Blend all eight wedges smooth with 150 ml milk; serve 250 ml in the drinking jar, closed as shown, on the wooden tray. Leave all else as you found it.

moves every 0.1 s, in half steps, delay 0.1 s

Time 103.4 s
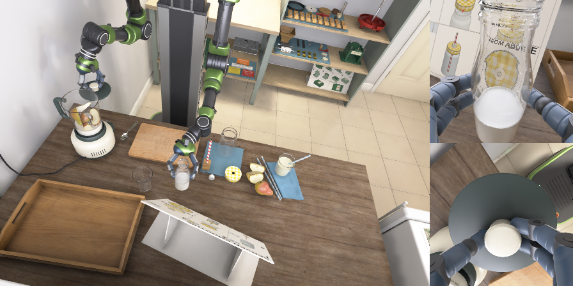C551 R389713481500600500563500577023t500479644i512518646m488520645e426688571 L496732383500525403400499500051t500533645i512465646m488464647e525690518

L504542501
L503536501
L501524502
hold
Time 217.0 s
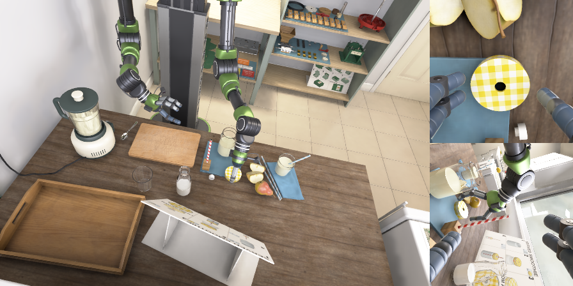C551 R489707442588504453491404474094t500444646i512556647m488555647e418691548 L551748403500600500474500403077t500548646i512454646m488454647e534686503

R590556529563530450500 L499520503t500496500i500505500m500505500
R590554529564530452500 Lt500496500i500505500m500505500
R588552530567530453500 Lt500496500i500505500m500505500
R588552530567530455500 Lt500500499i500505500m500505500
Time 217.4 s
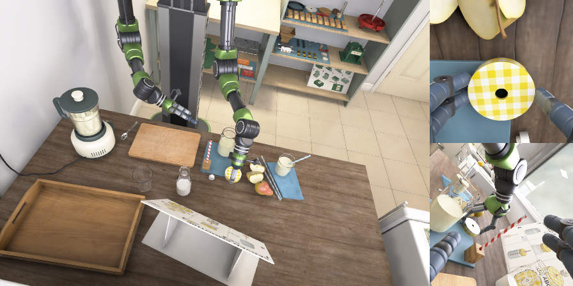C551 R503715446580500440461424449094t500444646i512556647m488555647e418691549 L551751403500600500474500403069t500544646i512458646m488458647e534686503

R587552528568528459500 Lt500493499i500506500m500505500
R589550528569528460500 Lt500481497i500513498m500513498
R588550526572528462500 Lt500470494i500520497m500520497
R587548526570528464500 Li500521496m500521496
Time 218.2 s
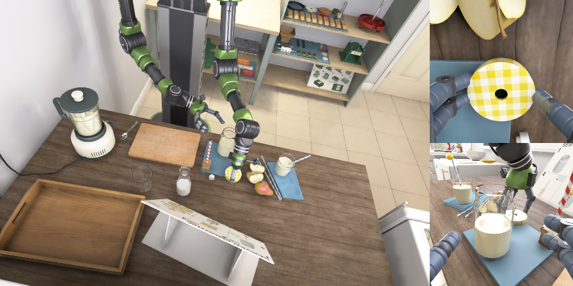C551 R528730452562521425425491435094t500444646i512556647m488555647e424690543 L551751403500600500474500403064t500542645i512460646m488460647e534686503

R524510509
R510504505
hold
hold
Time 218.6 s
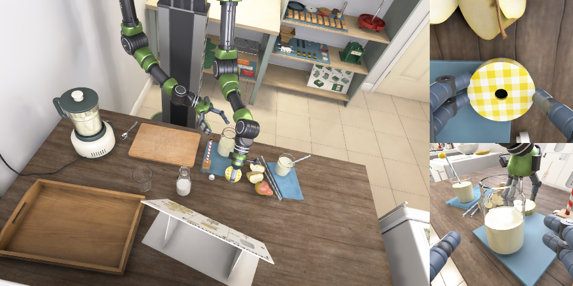C551 R531732453561526425422500437094t500444646i512556647m488555647e425690542 L551751403500600500474500403064t500542645i512460646m488460647e534686503

hold
hold
hold
R496498501
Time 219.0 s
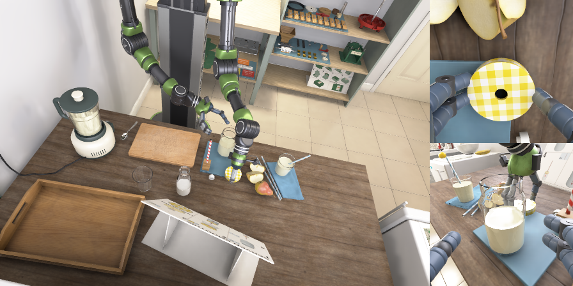C551 R531732453561526425422500437094t500444646i512556647m488555647e425690542 L551751403500600500474500403064t500542645i512460646m488460647e534686503

R494498502
hold
hold
hold
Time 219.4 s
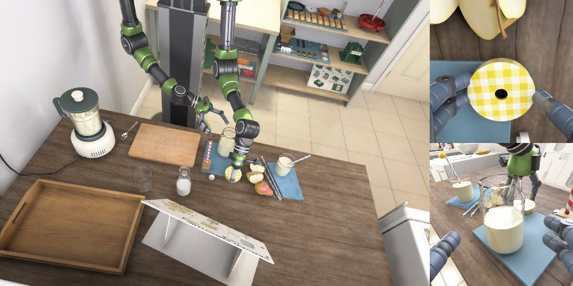C551 R531732453561526425422500437094t500444646i512556647m488555647e425690542 L551751403500600500474500403064t500542645i512460646m488460647e534686503

hold
L498480501t500466491i500527494m500527494
L500460500t500460488i500532492m500532492
L499428498t500459487i500533491m500533491
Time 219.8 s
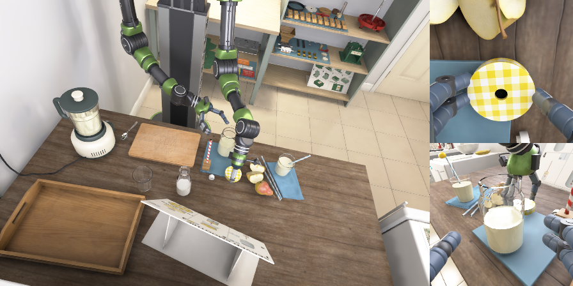C551 R531732453561526425422500437094t500444646i512556647m488555647e425690542 L551749403500600500474500403064t500541645i512460646m488460647e534686503

L501404496
R496496506 L500376494500498500500m500534491
L501356491
R509502489 L499346498500492500500
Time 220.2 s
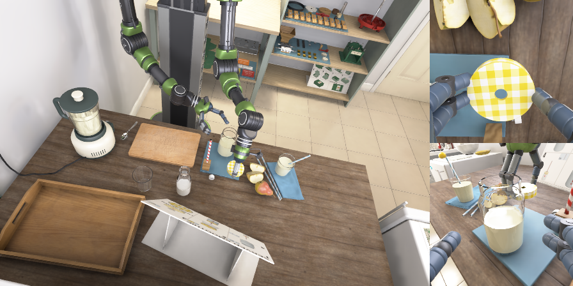C551 R531731453561526425422500437094t500444646i512556647m488555647e425690542 L552735402500600499475499403064t500541645i512460646m488460646e534686503

R526510470 L494352515500486500500
R539514453 L487392551502482499500
R544518448 L478436587502482499500
R543518446 L473474616502482499500
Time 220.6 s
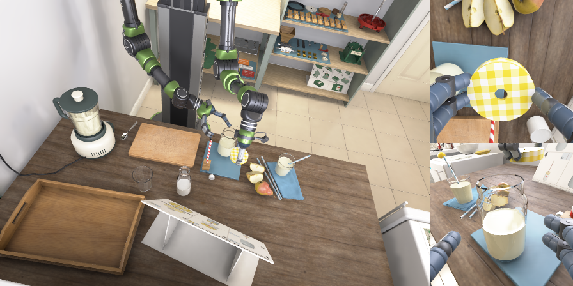C551 R535733449561526425422500437094t500444646i512556647m488555647e428689538 L551715404500600499481499402064t500541645i512460646m488460646e535685501

R542516448t500504500i500496500m500496500 L469492630500484500500
R538514454t500505500i500495500m500495500 L468500633500484500500
R530510463i500495500m500495500 L470502626500486500500
R519508475t500505500i500495500m500495500 L474504606502488499500
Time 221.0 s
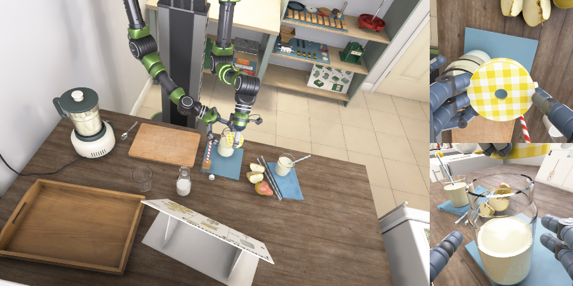C551 R541736441561526425422500437086t500448646i512552647m488551646e437686529 L546713424500600499490499401064t500541645i512460646m488460646e530690518

Rt500505500i500495500m500495500 L480502580
Rt500505500i500495500m500495500 L487500549
Rt500505500i500495500m500499500
Rt500505500i500499500 L497498511
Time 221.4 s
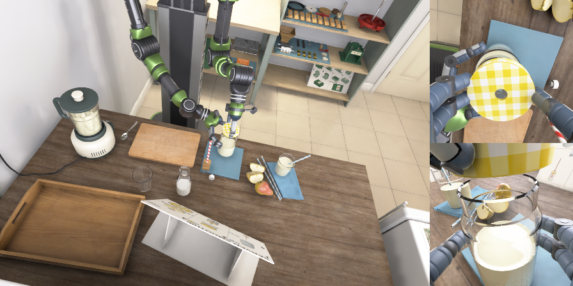C551 R543737438561526425422500437076t500454646i512547646m488547646e441685525 L543714436501600500494500400064t500541645i512460646m488460646e527691532

Rt500505500
Rt500514499i500488500m500488500
Rt500529494i500475498m500475498
Rt500540488i500464494m500465494
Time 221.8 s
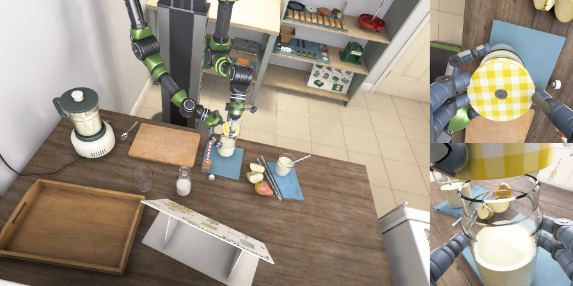C551 R543737438561526425422500437072t500458645i512546647m488546647e441685525 L543714436501600500494500400064t500541645i512460646m488460646e527691532

L498498501500498500500
Rt500540487i500464493m500464493
hold
hold
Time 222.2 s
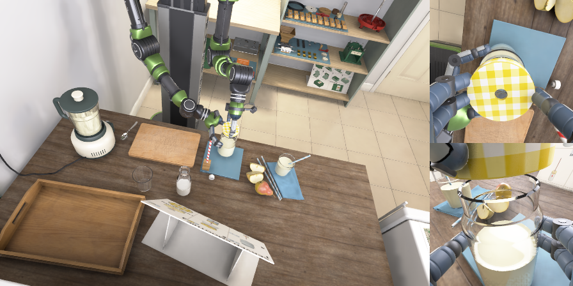C551 R543737438561526425422500437070t500459645i512546647m488546646e441685525 L543714436501600500495500400064t500541645i512460646m488460646e527691532

hold
hold
L503506501502500508500
L508514498504500513500
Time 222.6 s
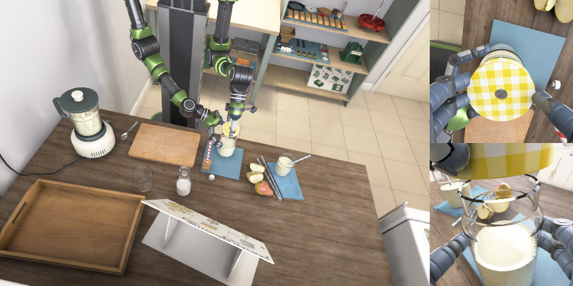C551 R543737438561526425422500437070t500459645i512546647m488546646e441685525 L543714436500600500495500400064t500541645i512460646m488460646e527691532

L511518496507500521500
L511518496507500521500
L508514498506500517500
L503510501
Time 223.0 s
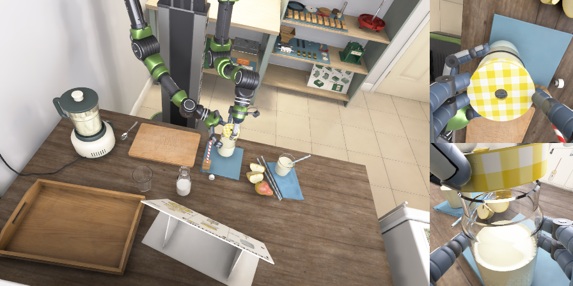C551 R543737438561526425422500437070t500459645i512546647m488546646e441685525 L545717436491599503495503400064t500541645i512460646m488460646e528691529

L495506504
L489504506
L485502507499500498500
L484500508499500496500
